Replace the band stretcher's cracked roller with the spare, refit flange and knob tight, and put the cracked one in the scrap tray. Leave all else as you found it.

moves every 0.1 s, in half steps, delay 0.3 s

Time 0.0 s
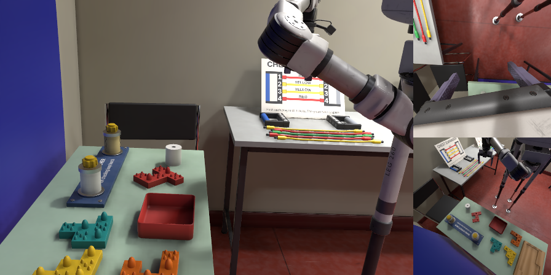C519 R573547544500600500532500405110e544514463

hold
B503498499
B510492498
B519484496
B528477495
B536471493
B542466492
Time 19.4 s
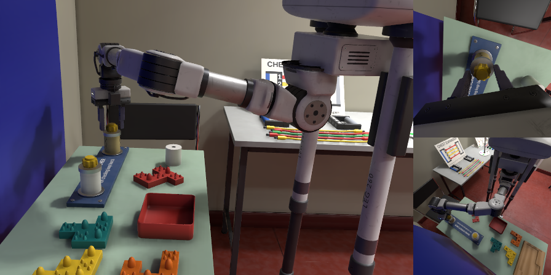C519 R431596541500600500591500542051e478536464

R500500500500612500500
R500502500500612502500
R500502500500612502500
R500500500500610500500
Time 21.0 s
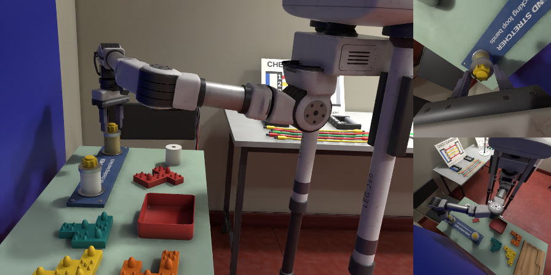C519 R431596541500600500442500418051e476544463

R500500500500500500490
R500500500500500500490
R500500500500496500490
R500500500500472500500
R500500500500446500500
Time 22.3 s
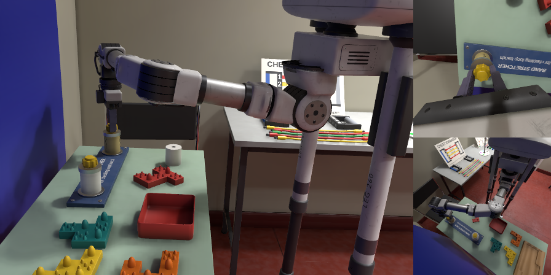C519 R431596541500600500546500411035e477541464

R500498498502388500500
R500498498502388500500
R500498498502388500500
R500498500502388500500
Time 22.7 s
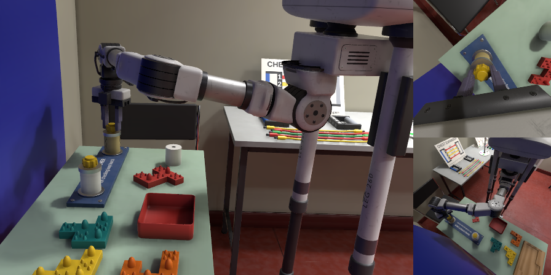C519 R431596541500600500597500475035e477538464

R502498498502390500500
R502498498502390500500
R502496498502388500500
R502496500502388500500
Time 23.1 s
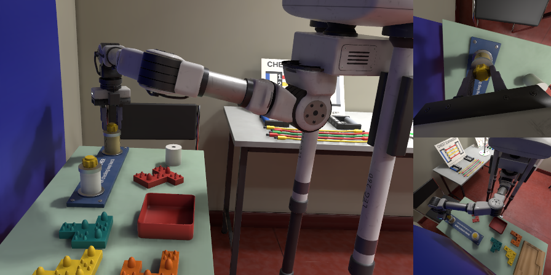C519 R431596541500600500583500555035e478535464

R502496500502388500500
R502496500502388500500
R502496500502388500500
R502496500502388500500
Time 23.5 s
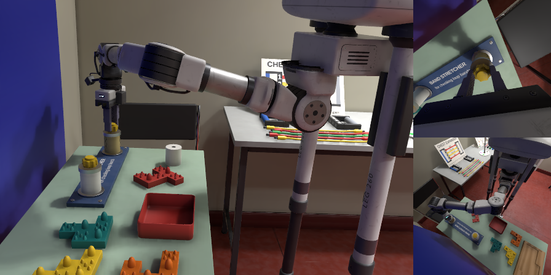C519 R431596541500600500515501599035e478532465

R502496500502388500500
R502496500502390500500
R502496500502390500500e504484503
R502496500502392500500
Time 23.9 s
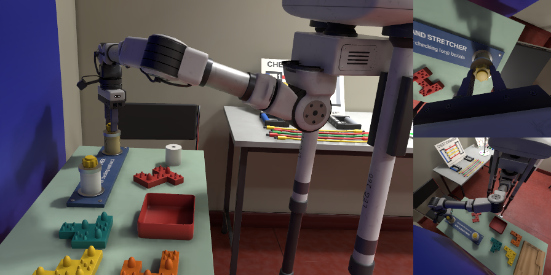C519 R431596541500600499436500577035e480528466

R500494500500408500500
R500494500500430500500
R500494500500462500500
R500494500500488500500
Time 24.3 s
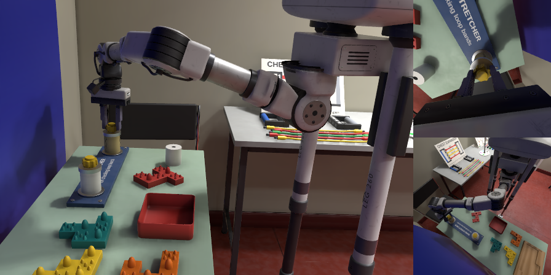C519 R431596541500600500400500508035e481524467

hold
hold
R500494500500500500516
hold
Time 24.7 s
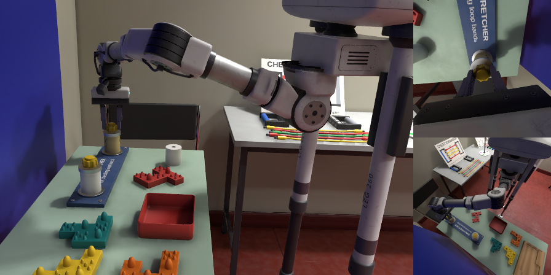C519 R431596541500600500401500484035e481522468

hold
hold
R500504500500500500500
hold
R502502500500514500500
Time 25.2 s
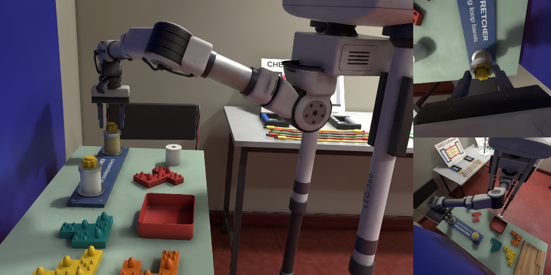C519 R431595541500600500401500484051e481522468

R502500500500538500500
R500500500500568500500
R500500500500594500500
R500500500500606500500
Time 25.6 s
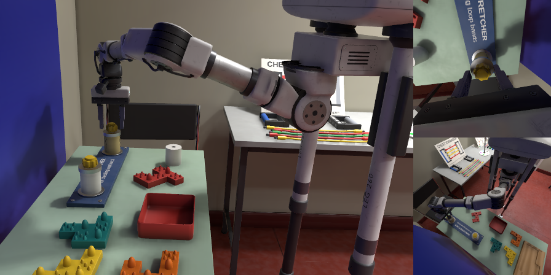C519 R431595541500600500400500491051e481522468

R500500500500610500500
R500500500500612500500
R500502500500612502500
R500502500500610502500
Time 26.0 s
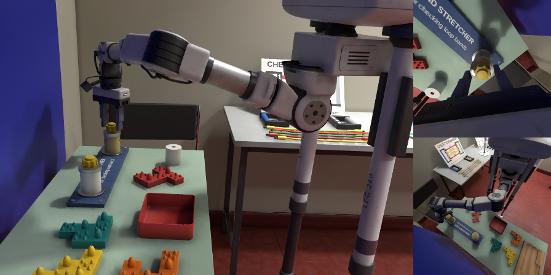C519 R431595541500600500418500558051e480526466

R500500500500610500500
R498500500500612500500
R500502500500612500500
R500500500500612500500
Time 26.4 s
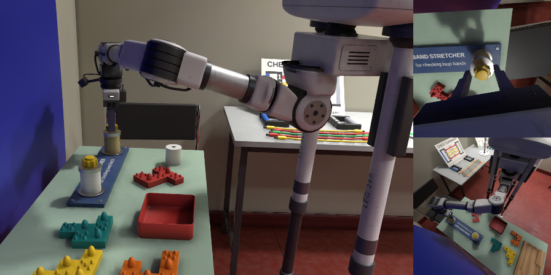C519 R431595541500600500488500599051e479530465

R500500500500610500500
R500500500500610500500
R500500500500612502500
R500502500500612500500
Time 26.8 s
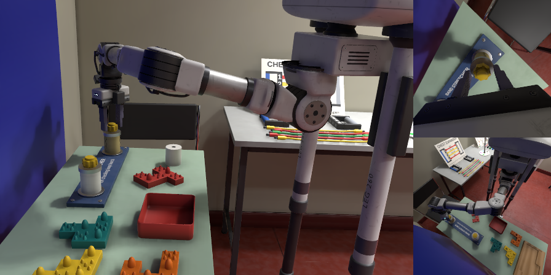C519 R431595541500600500566500575051e478534464

R500502500500612500500
R500500500500612500500
R500500500500610500500
R500500500500610502500
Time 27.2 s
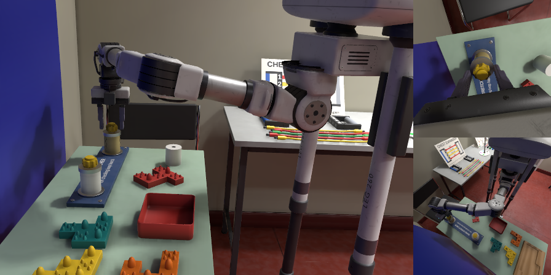C519 R431596541500600500600500501051e477537464

R500502500500612502500
R500500500498612500500
R500500502498612500500
R500500502500612500500
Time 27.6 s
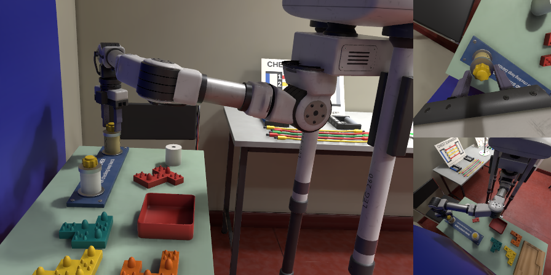C519 R431596541500600501568501427051e477540463

R500502500500610500500
R500502498500600500500
R500500500500582500500
R500500500500554500500
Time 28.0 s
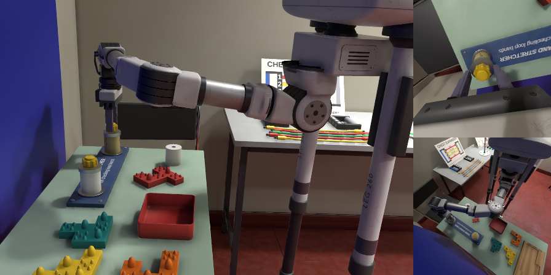C519 R431596541500600500491500400051e477542464

R500500500500524500500
hold
hold
R500500500500498500460
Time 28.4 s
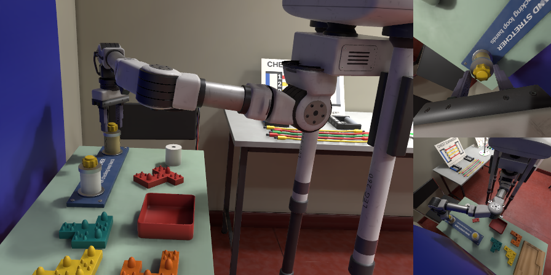C519 R431596541500600500442501418051e476544464

R500500500500500500460
R500500500500500500460
R500500500500500500460
R500500500500500500490
R500500500500500500490
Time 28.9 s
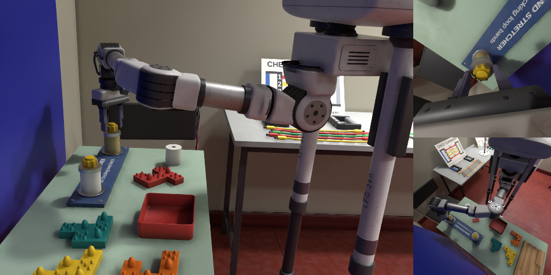C519 R431596541500600500442501419042e476544464

R500500500500486500490
R500500500500460500500
R500500500500432500500
R500500500500406500500
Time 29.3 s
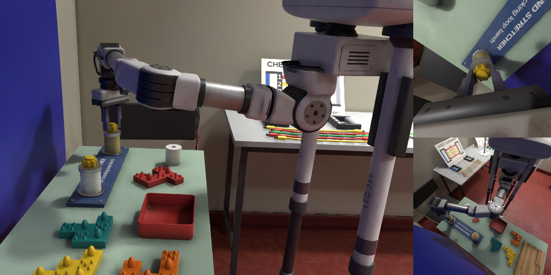C519 R431596541500600500443501418035e476544464

R500500500500392500500
R500498500500390500500
R500498500500390500500
R500498500500388500500
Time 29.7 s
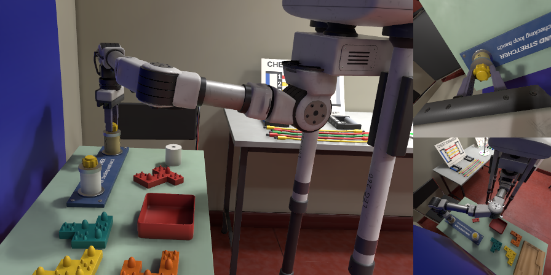C519 R431596541500600500496500400035e477543463

R500498500500388500500
R500498500500388498500
R500498500500388498500
R500498500500388500500
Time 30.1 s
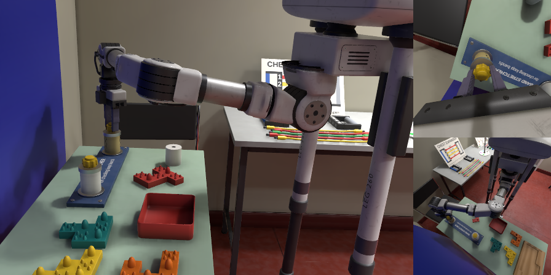C519 R431596541500600500572500430035e477540464

R500498500502388500500
R500498500502388500500
R500496500502390500500
R500496500502390500500
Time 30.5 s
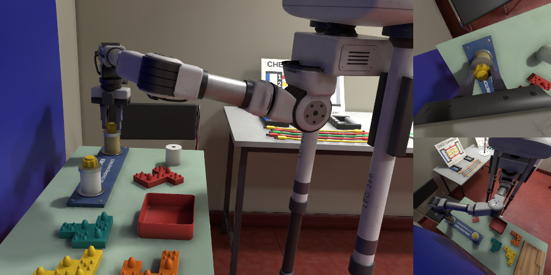C519 R431596541500600500600500506035e477537464

R500496500502388500500
R500496500502388500500
R502496500502388500500e502490500
R502496500502388500500
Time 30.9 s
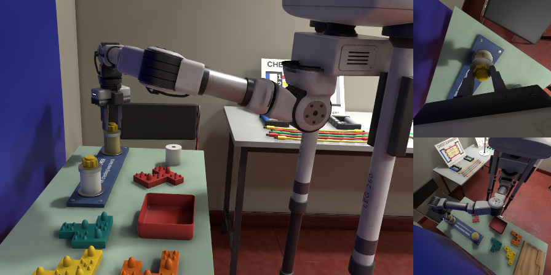C519 R431596541500600499562501578035e478534465

R502496500502388500500
R502496500502388500500
R500496500502390500500
R500496500502390500500
